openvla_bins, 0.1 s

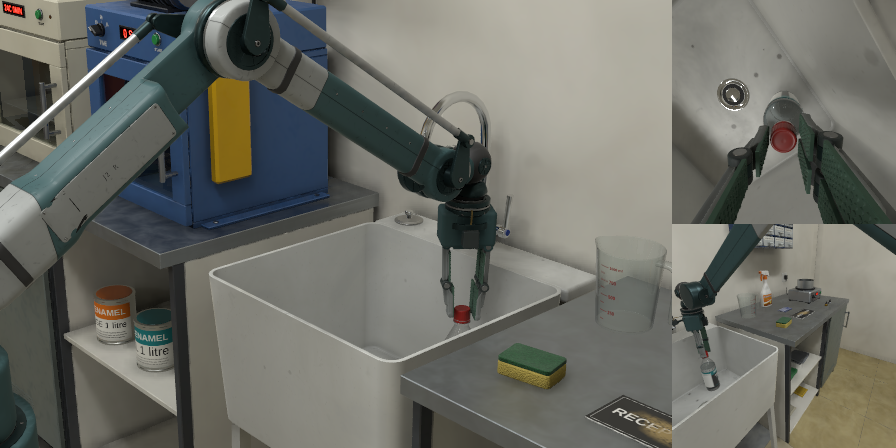R 260 165 2145, 0 94 33, 100 -2 6, 38. Camera 1128, 0 -94 -34

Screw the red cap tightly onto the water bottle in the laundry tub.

128 128 128 128 128 128 87
